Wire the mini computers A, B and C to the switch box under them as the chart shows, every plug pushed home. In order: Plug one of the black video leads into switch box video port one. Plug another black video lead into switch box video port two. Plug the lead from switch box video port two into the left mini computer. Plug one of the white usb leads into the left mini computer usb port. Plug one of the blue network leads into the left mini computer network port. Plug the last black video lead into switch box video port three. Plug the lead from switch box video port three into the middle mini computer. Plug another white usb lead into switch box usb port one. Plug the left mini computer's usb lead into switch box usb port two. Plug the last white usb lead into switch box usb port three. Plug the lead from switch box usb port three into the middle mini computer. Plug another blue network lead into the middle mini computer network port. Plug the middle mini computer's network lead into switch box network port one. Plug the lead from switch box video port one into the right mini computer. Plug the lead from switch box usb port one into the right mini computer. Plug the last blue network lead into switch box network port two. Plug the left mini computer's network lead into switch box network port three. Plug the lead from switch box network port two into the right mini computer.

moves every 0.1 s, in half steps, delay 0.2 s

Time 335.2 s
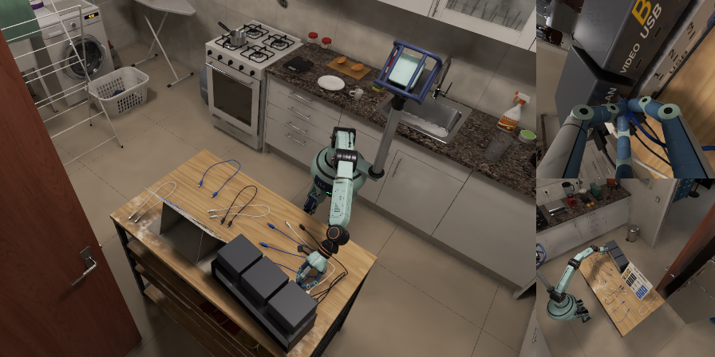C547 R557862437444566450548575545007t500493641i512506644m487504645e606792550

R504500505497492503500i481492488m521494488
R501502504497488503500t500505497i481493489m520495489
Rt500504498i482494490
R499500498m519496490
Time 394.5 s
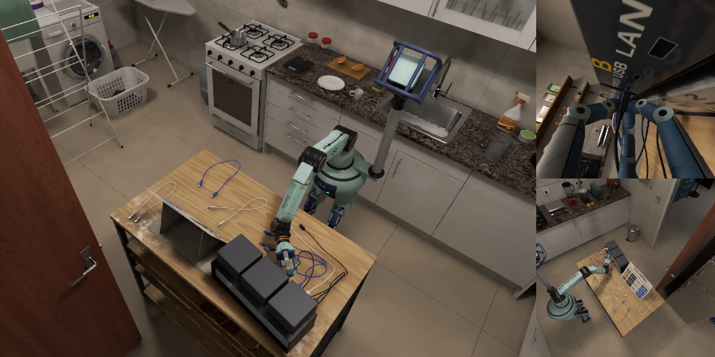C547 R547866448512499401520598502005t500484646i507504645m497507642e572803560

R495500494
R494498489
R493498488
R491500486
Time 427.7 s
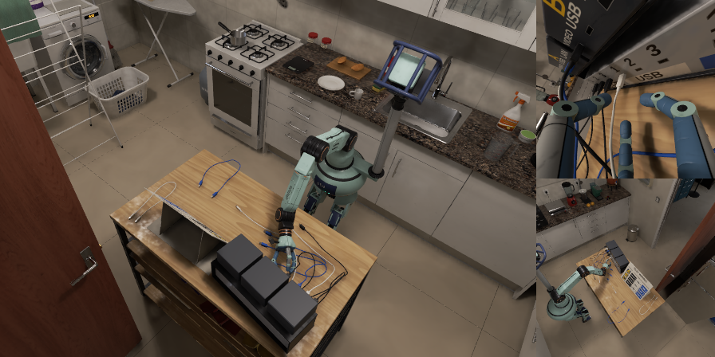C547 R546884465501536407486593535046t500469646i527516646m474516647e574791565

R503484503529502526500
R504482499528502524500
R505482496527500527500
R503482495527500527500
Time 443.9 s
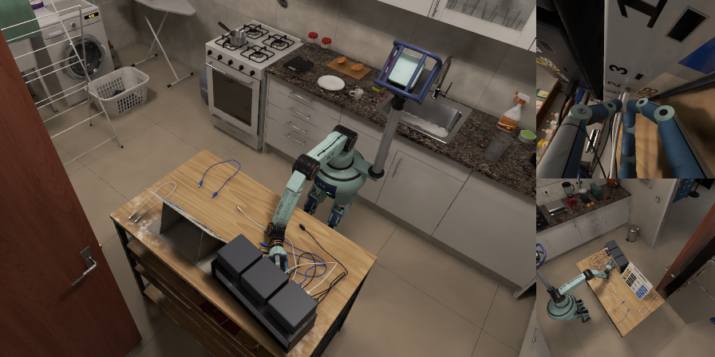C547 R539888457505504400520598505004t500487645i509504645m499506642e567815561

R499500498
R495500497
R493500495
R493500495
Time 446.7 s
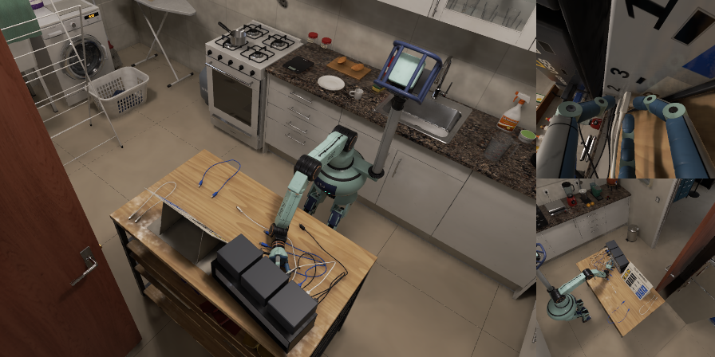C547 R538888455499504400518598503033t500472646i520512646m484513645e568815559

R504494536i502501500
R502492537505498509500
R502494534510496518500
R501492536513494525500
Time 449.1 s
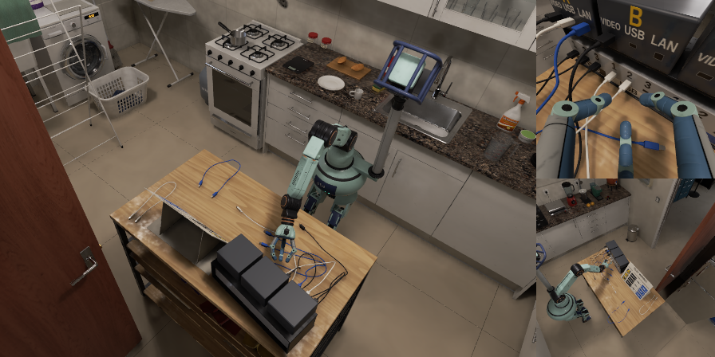C547 R540874473483556419417537543046t500469647i527515646m473516647e581774572

hold
R500500500
hold
R501500502
R511500514
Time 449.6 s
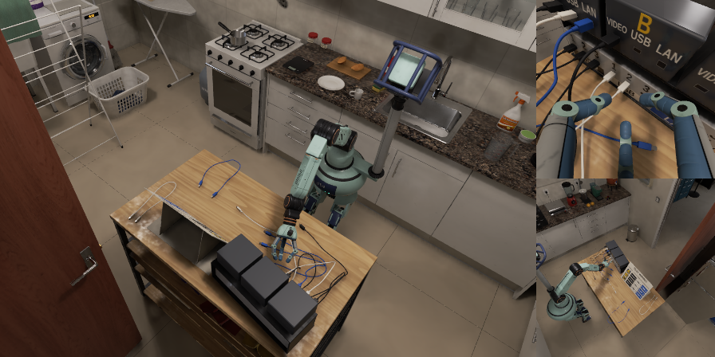C547 R540872473480558421414528543046t500469647i527515646m473516647e584772572

R523500528
R532500539
R536500543
R531500537
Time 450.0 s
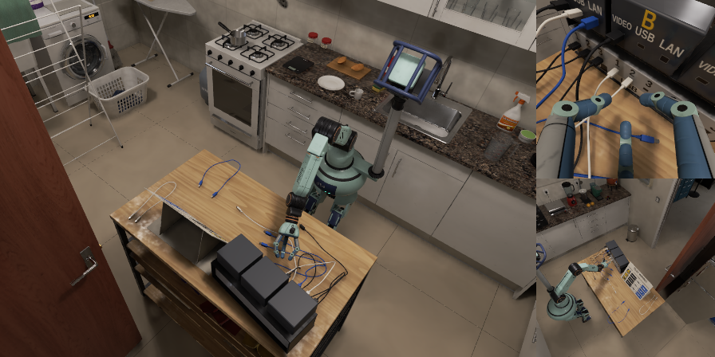C547 R543872477480558421414528543046t500469647i527515646m473516647e585770574

R522500526
R511500514500500500500
hold
hold
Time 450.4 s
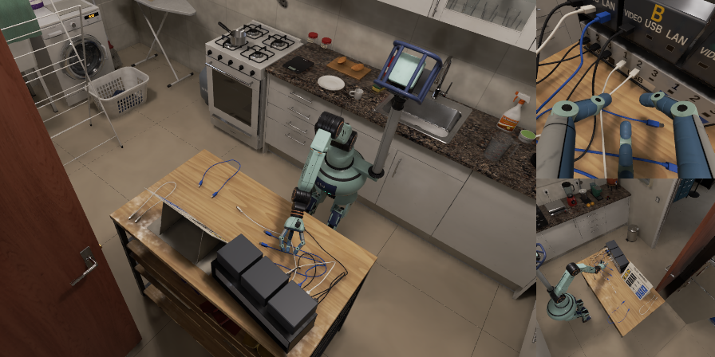C547 R549872484480558421414528543046t500469647i527515646m473516647e587765577

hold
B500498500
B500495500
B500489499
B501483499
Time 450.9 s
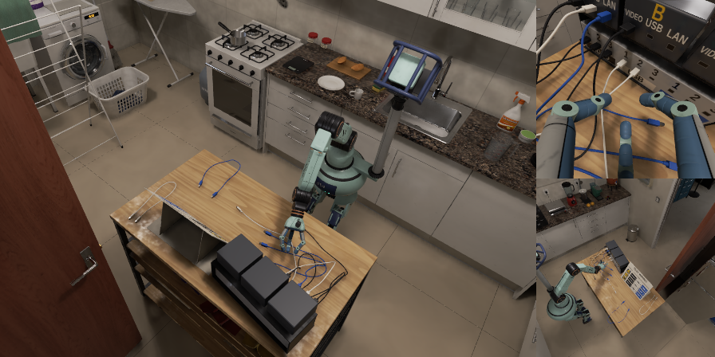C547 R549872484480558421414528543046t500469647i527515646m473516647e587765577

R498500501 B501477499
B501473498
B501469498
B501467498
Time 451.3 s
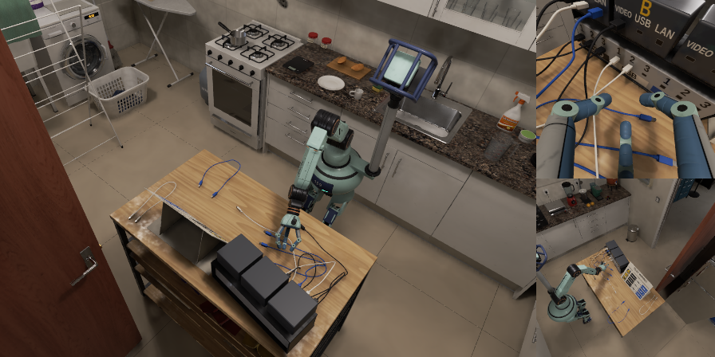C547 R544872488480558421414528543046t500469647i527515646m473516647e582765581

B501466498
B501465498
B501465498
B501466498
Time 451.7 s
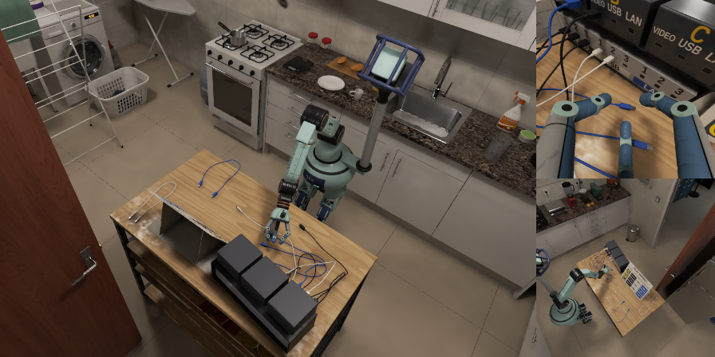C547 R532872498479558421415528543046t500469647i527515646m473516647e570765590

B501469498
B501472498
B501476498
B501481499
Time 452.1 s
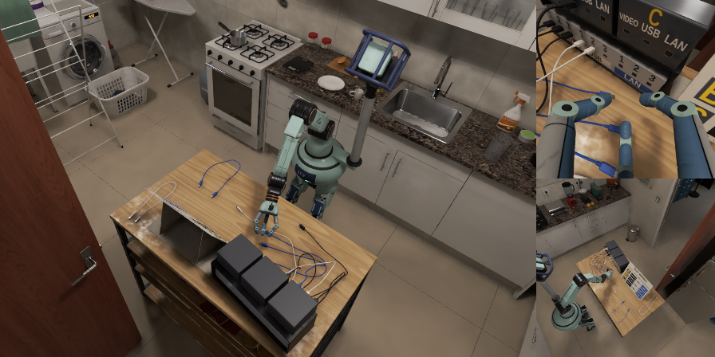C547 R520872506479558421415529544046t500469647i527515646m473516647e558765600

B501486499
B500491499
hold
hold
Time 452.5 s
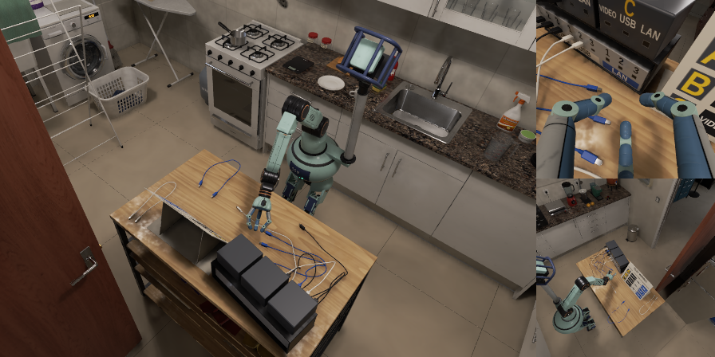C547 R511872513478558421415529544046t500469647i527515646m473516647e551765605

hold
hold
hold
hold
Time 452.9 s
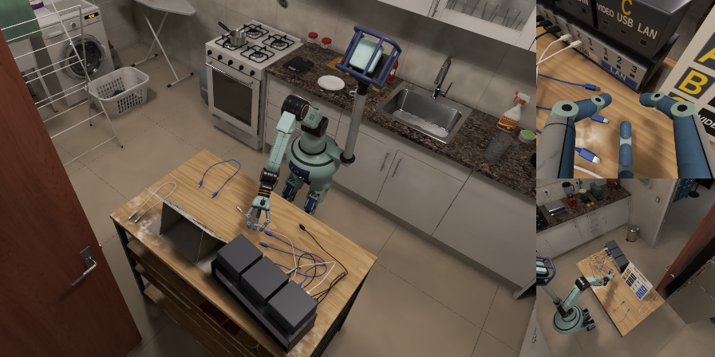C547 R511872514478558421415528544046t500469647i527515646m473516647e551765606

hold
R498490520502502499500
R493478541500504497500
R470474560499508493500
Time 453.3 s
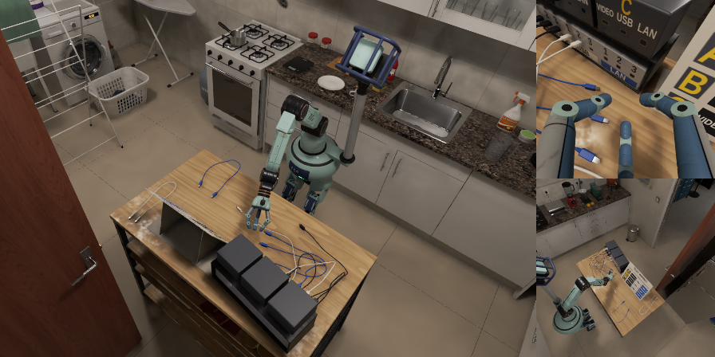C547 R511872514478558421415528544046t500469647i527515646m473516647e551765606

R446478570501512489500
R433482573501514486500
R430486568500514484500
R424488568500516484500
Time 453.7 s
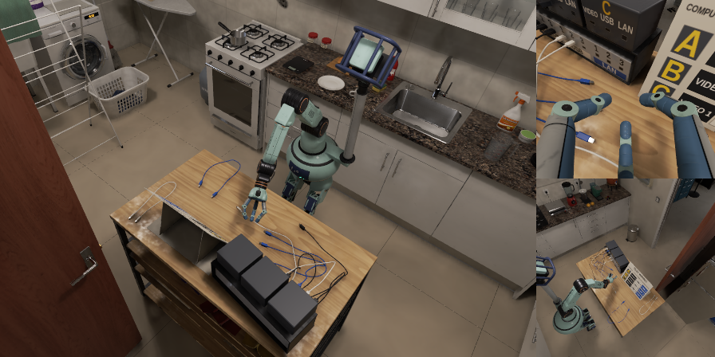C547 R504868526476559423419532549046t500469647i527515646m473516647e550759614

R421488565501516486500
R423492564502514487500
R422494562502514487500
R419494562502516487500
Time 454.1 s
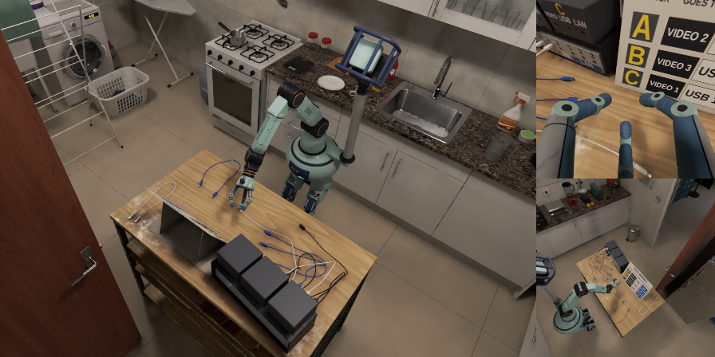C547 R488865540474562425430541558046t500469647i527515646m473516647e545757622

R419494559502516490500
R419494559503516492500
R419494559505516490500
R419496559505516490500
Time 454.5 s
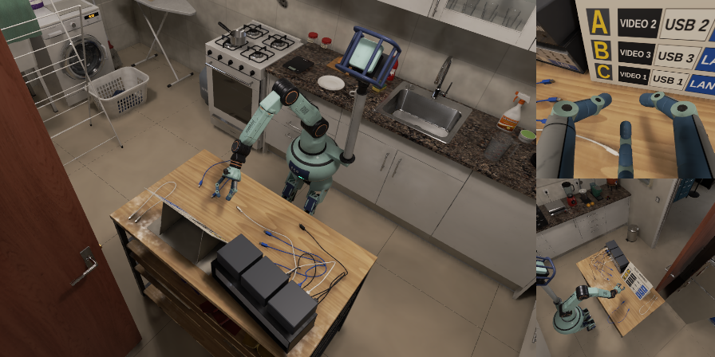C547 R470863554472565429441546566046t500469647i527515646m473516647e539758628

R419496556506514492500
R419496556508514493500
R415496557509516495500
R416498556507518496500
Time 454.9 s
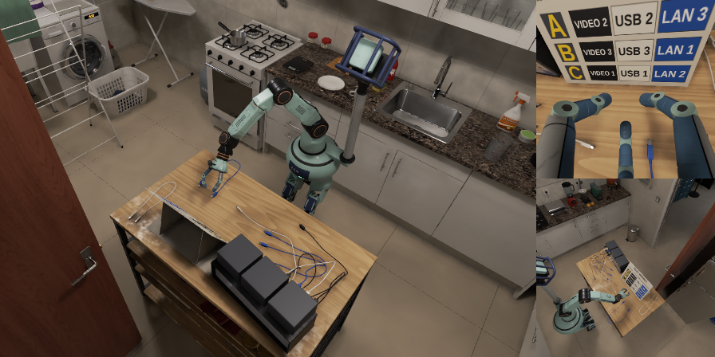C547 R452862567469569435451547573046t500469647i527515646m473516647e532761632

R416498556507518496500
R417500553509516498500
R414500553510518499500
R415502552510518502500
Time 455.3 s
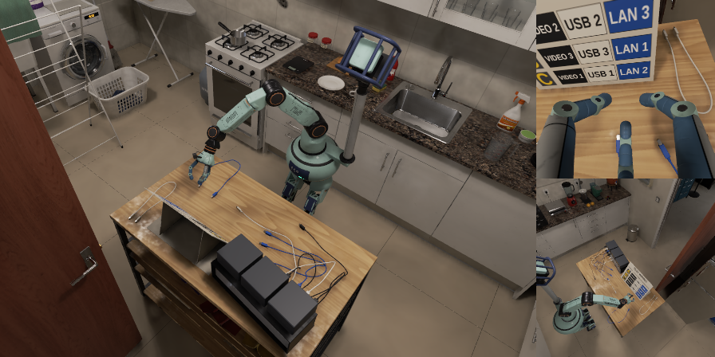C547 R434862579464574443463545581046t500469647i527515646m473516647e525766636

R417502550510518502500
R414504550510520505500
R414504547510520505500
R417508542508516506500
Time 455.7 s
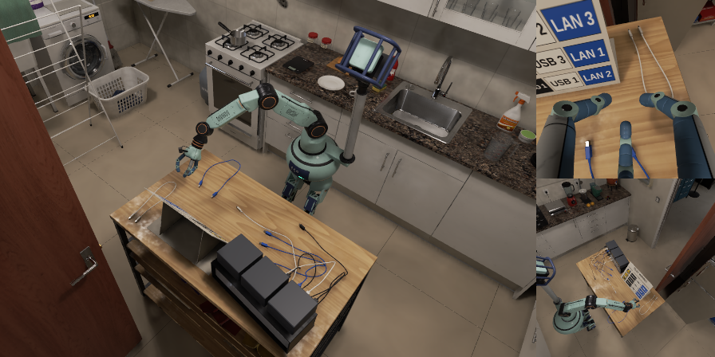C547 R417862589459577452472540587046t500469647i527515646m473516647e517774639

R428510533505514509500
R443514520502510509500
R462512508
R479508503501502504500
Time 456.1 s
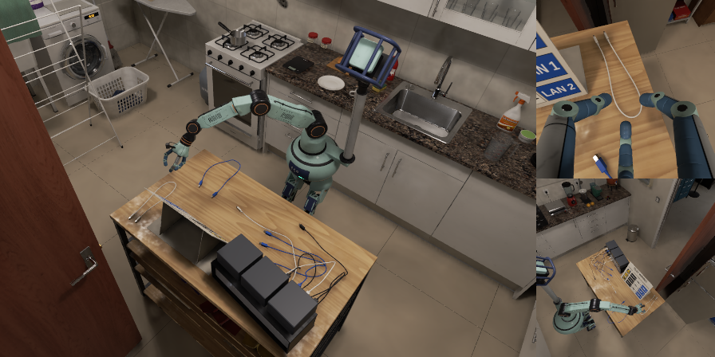C547 R397864600449578463483533593046t500469647i527515646m473516647e509785640

hold
hold
R502500499
hold
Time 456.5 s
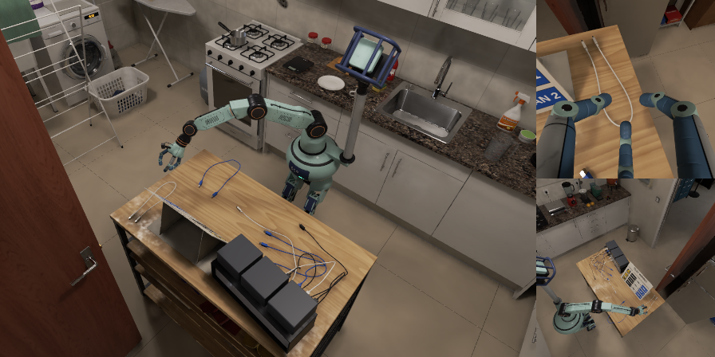C547 R391866601446577465484532593046t500469647i527515646m473516647e506790640

hold
R498512491500498500500
R497528484498494501500
R495550478498492501500
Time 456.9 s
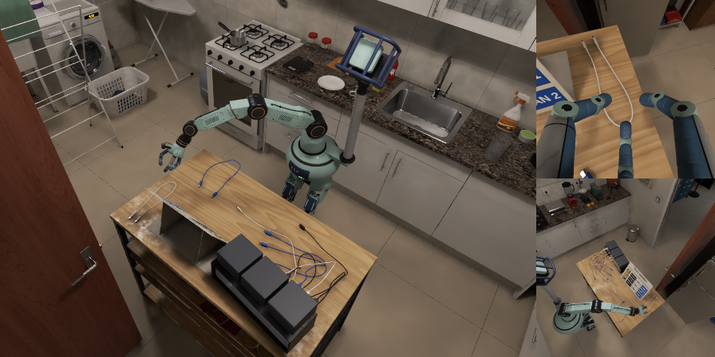C547 R391866601446577465484532593046t500469647i527515646m473516647e506790640

R493564477500490500500
R493570477500492500500
R496562483500494500500
R499550490500496500500
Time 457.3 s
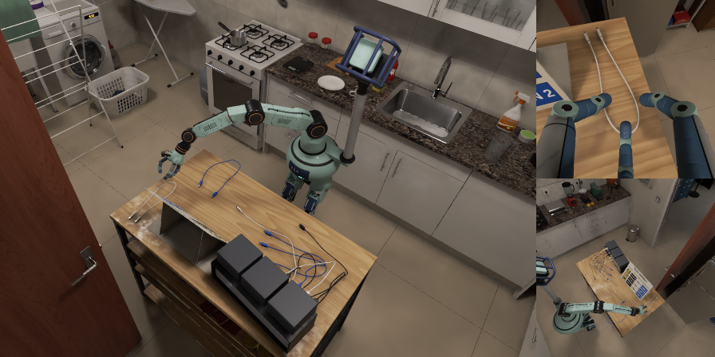C547 R390877597449577461478532592046t500469647i527515646m473516647e503798639

R499536496
R499534498
R500534500
R500530500
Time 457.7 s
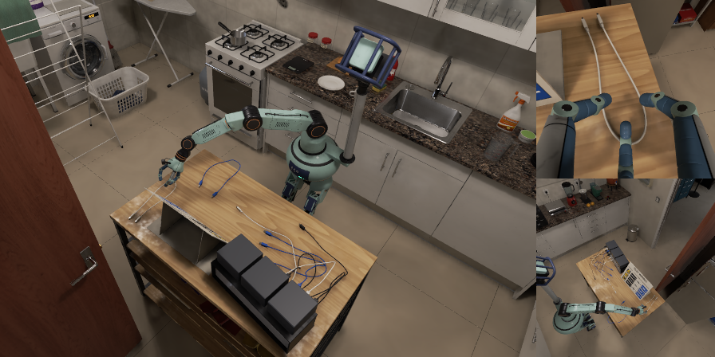C547 R390887594450577460476532592046t500469647i527515646m473516647e501806638

R501520502
R509510513
R519502526
R530500541
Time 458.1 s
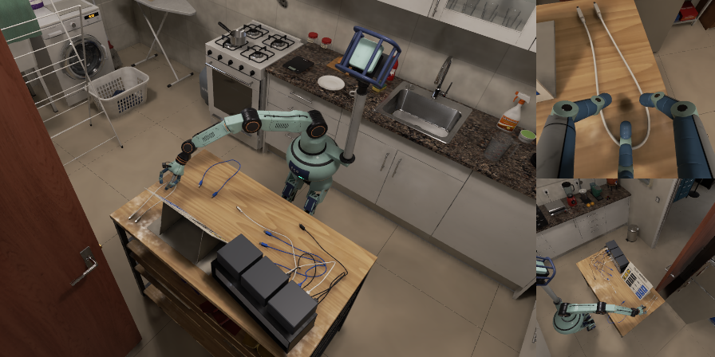C547 R390893595450577460476532592046t500469647i527515646m473515646e500810638

R537500550
R541500554
R542500559
R541500557500498500500
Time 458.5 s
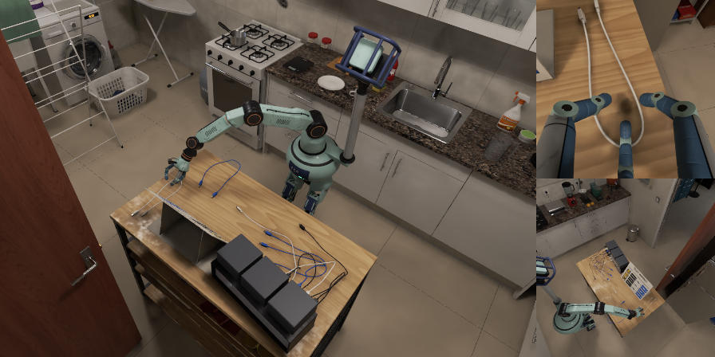C547 R397893604449576460476532592046t500469647i527515646m474515646e502801641

R541500557
R541500557
R541500557
R543500556
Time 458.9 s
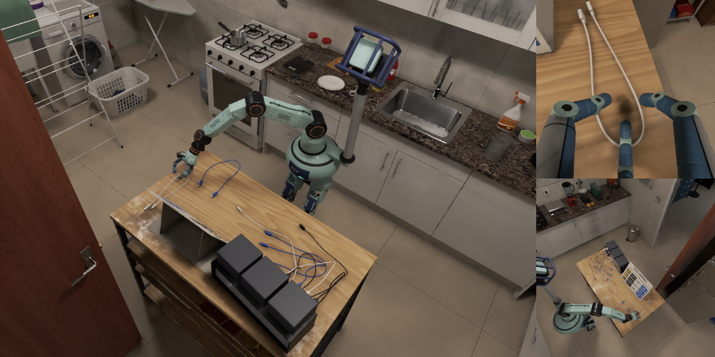C547 R406893617449576460476532592046t500469647i527515646m474515646e505791646

R544500557
R543500556500500500500
R544500554
R544500554
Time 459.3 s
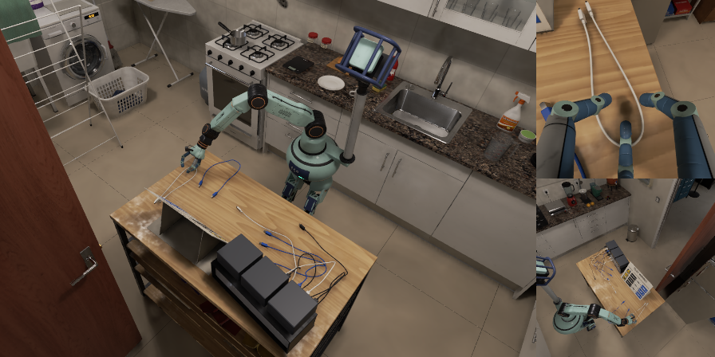C547 R416893629449577460476532592046t500469647i527515646m474515646e508783652

R547502555
R547502552
R547500552
R547500552
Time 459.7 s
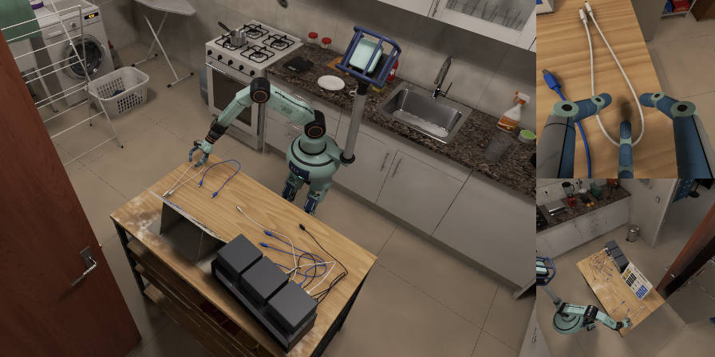C547 R426893641449576460476532592046t500469647i527515646m474515646e511777658

R549502551
R546500547
R541500541
R536502535
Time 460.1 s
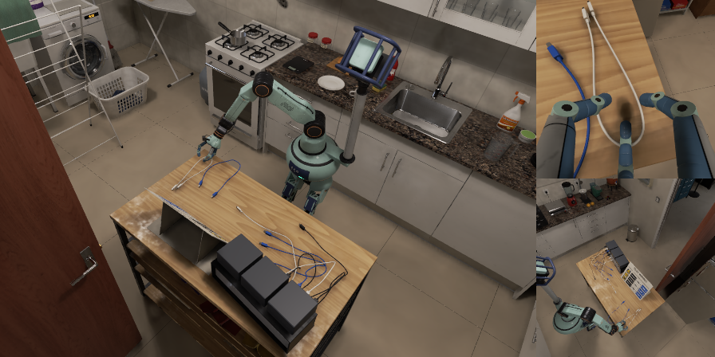C547 R436893652449576460476532592046t500469647i527515646m473515646e514773664

R525500526
R510488512
R499472498
R498452494
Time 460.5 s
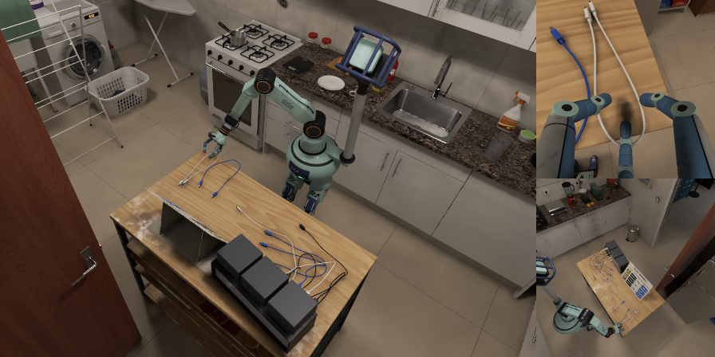C547 R443893659450577460476532592046t500469647i527515646m473515646e517770669

R499440496
R500460500
hold
R498500501
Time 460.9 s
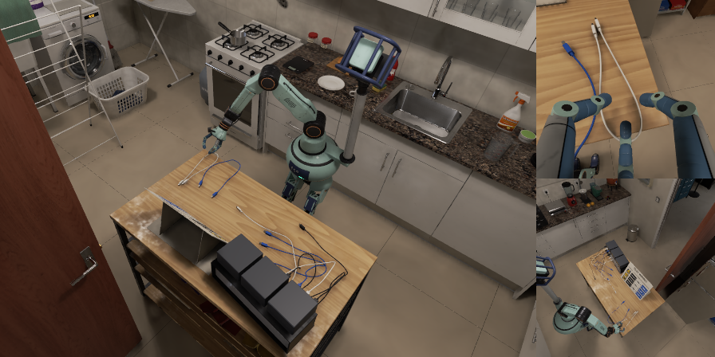C547 R442882658450577460476532592046t500469647i527515646m473516646e522764667

hold
R498498494
R480496470
R460494445
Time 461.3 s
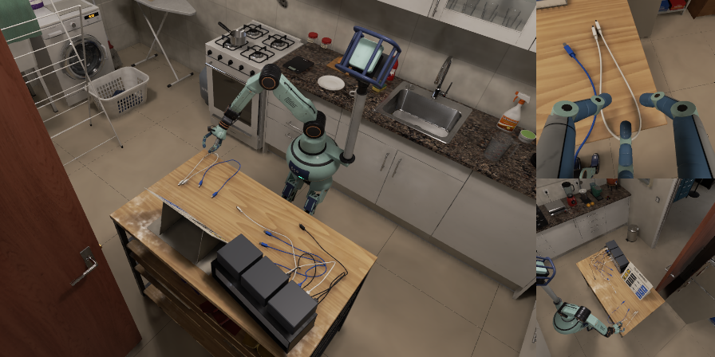C547 R442882658450577460476532592046t500469647i527515646m473516646e523763667

R448496424
R441498416
R440500415
R444504419
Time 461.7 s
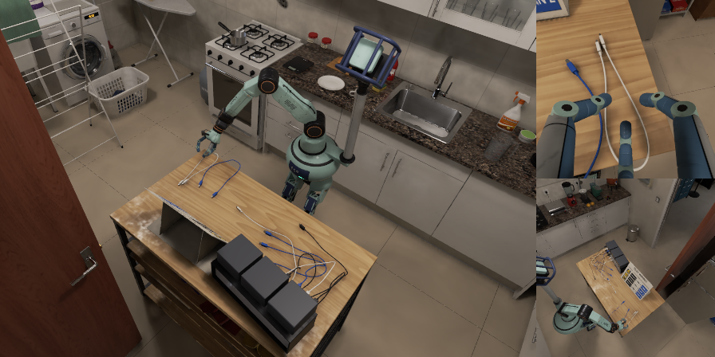C547 R433881646450577460476532592046t500469647i527515646m473516646e521765662

R449506428
R458508439
R476504466
R492500491
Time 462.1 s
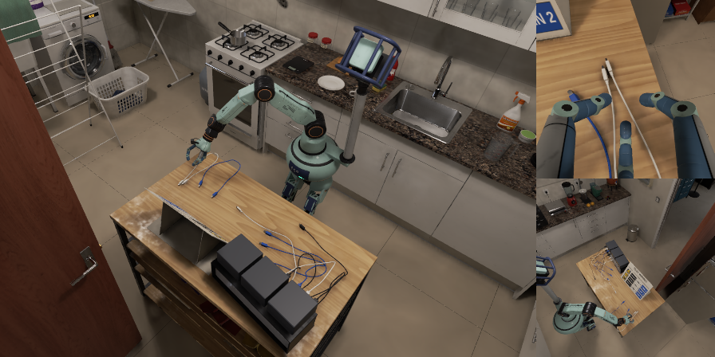C547 R421882629450577460476532592046t500469647i527515646m473516646e515772653

hold
R500500500
R499504498
R493524485
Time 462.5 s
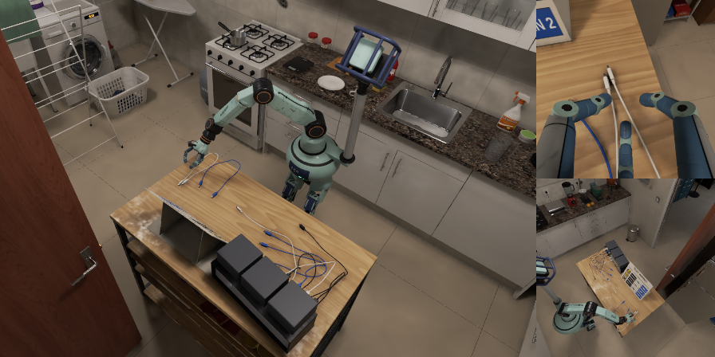C547 R420882626450577460476532592046t500469647i527515646m473516646e514774651

R488542476
R490544482
R495534494
R500522500
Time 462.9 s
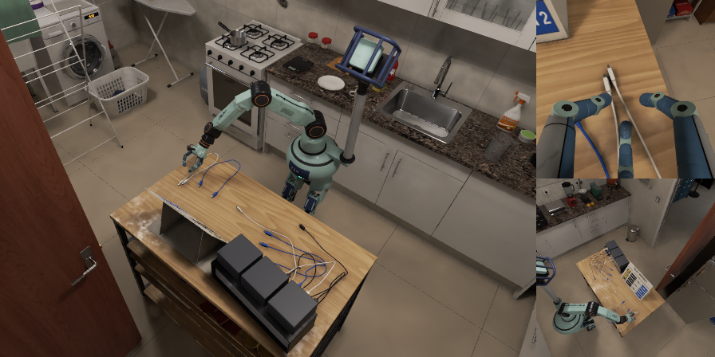C547 R418889623450577460476532592046t500469647i527515646m473516646e512778650

R500512500
R493506492
R485502486
R477500485
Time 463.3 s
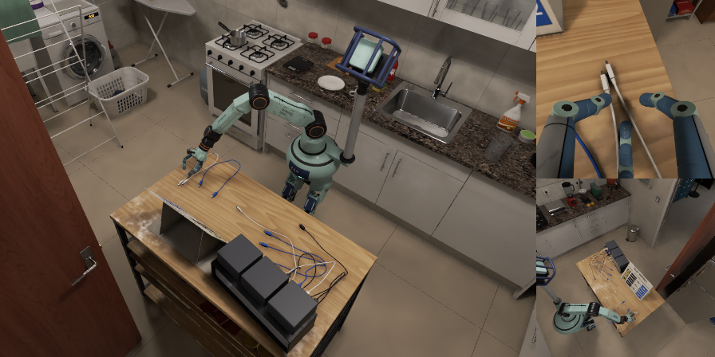C547 R417893623450577460476532592046t500469647i527515646m473516646e509781649

R474500488
R472500492
R469500498
R469498503
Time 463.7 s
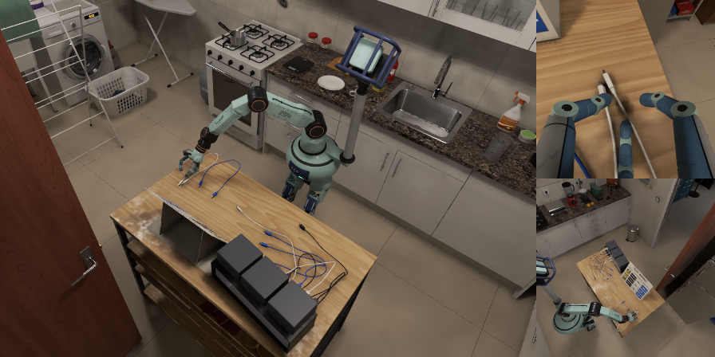C547 R412893620450577460476532592046t500469647i527515646m473516646e508784648

R471500506
R477500507500500500500
R482498507
R494486502
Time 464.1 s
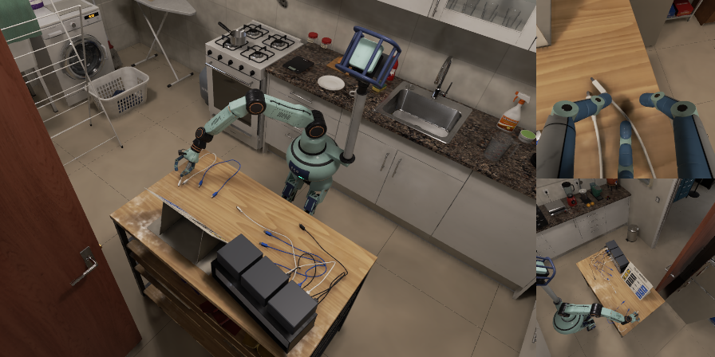C547 R406893620450577460476532592046t500469647i527515646m473516646e505789649

R506472498
R516454494
R519446492
R513464494
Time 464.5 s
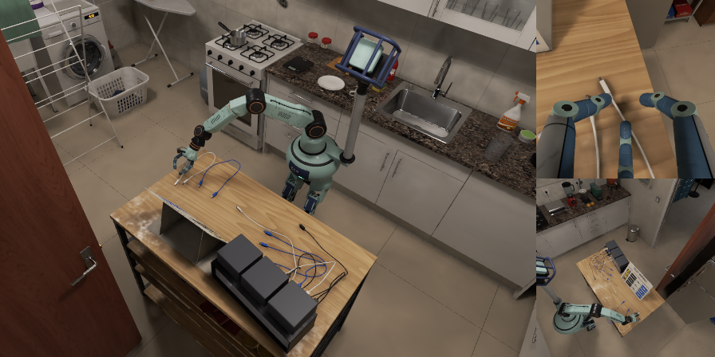C547 R406889621450577460476532592046t500469647i527515646m473516646e505788649

hold
R500500500
hold
hold
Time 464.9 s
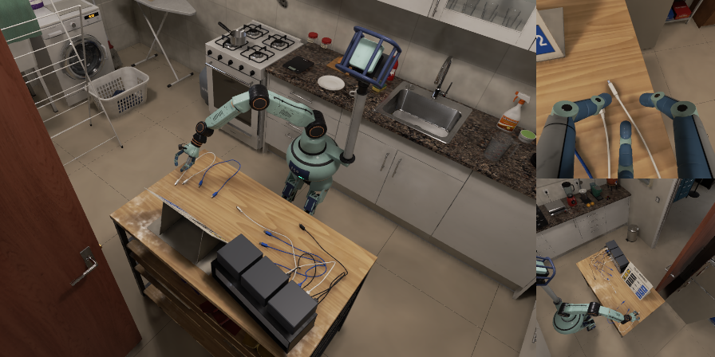C547 R408883620449577460476532592046t500469647i527515646m473516646e509782649

R507498499503494503500
R515496495505488506500
R520498493509480508500
R525504492512476511500
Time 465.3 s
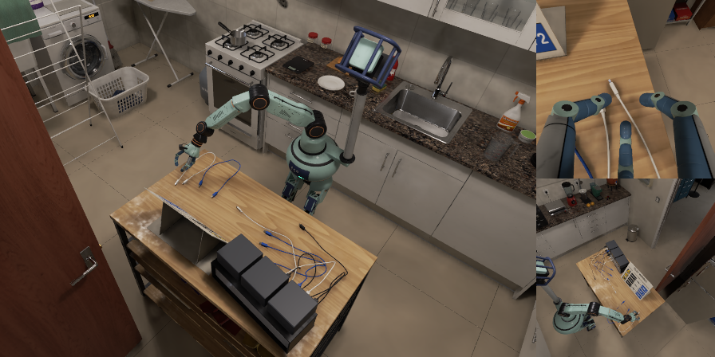C547 R409882619449576460473530591046t500469647i527515646m473516646e509781649

R525506492513474512500
R525508492515474514500
R525510492515474514500
R523512493513474512500
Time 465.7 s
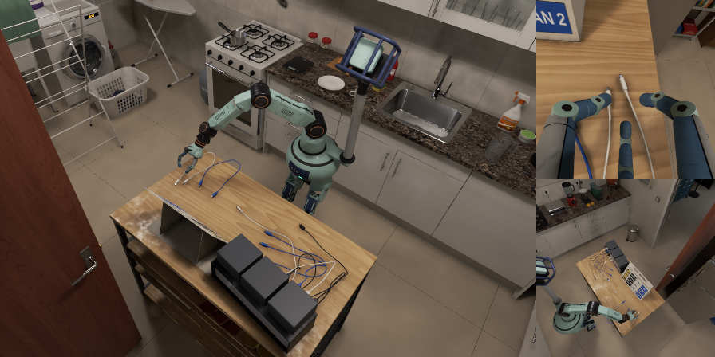C547 R414883618451576458455519587046t500469647i527515646m473516646e511779648

R523512493513476512500
R522512495512478511500
R517514496509482508500
R513516497505488503500
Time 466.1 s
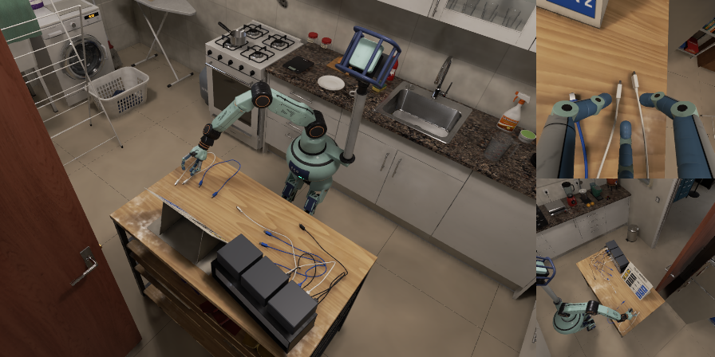C547 R419885616451576456438505578046t500469647i527515646m473516646e512777647

R507510496
hold
hold
hold
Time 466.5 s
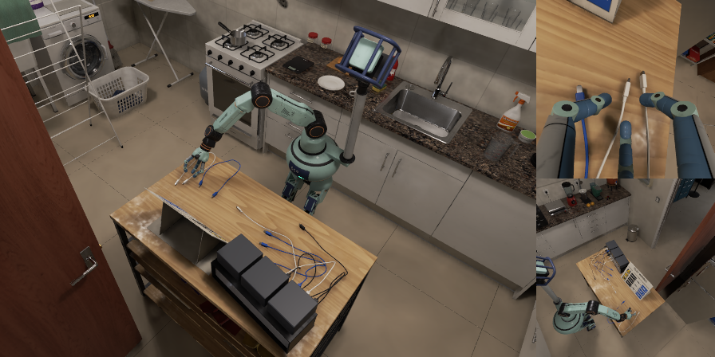C547 R422888615453576456432501573046t500469647i527515646m473516646e512778647

R484492503498492501500
R466486506497484503500
R451492508498478501500
R450502509500474500500
R458508507502478499500
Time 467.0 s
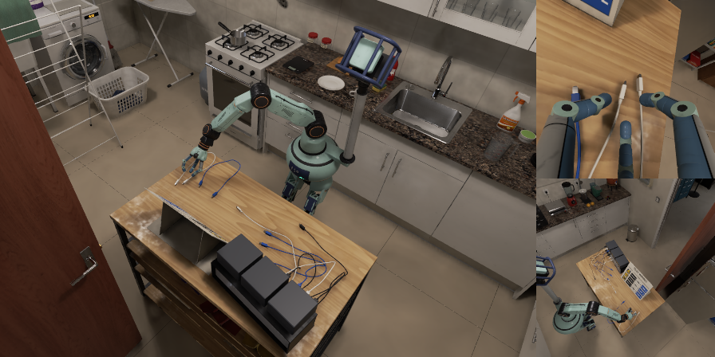C547 R418886616455575452428501569046t500469647i527515646m473516646e510780649

R471512506503486500500
R484508503503492500500
hold
hold
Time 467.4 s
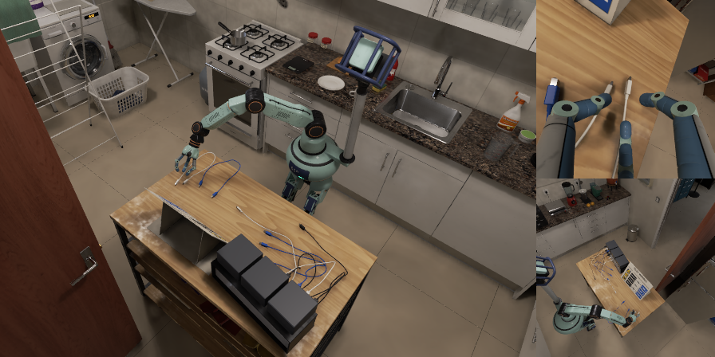C547 R409887617463576446418501557046t500469647i527515646m473516646e504790652

hold
R483508477497500500500t500505500i496498500m504498500
R469516458
R470522459497500500500t500505500m504498500
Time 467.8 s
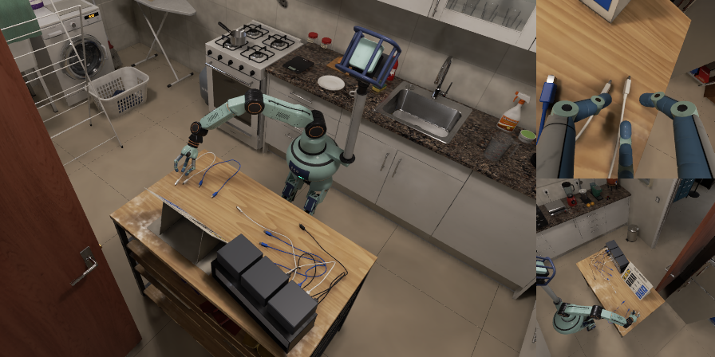C547 R409888617464576446417500556046t500469647i527515646m473516646e503791652

R479522473497500500500t500504500i496498500m504497500
R491526487t500503499i497498499m503498499
R496528495t500510496i488493495m512493495
R499518498t500503499i497498499m504498499
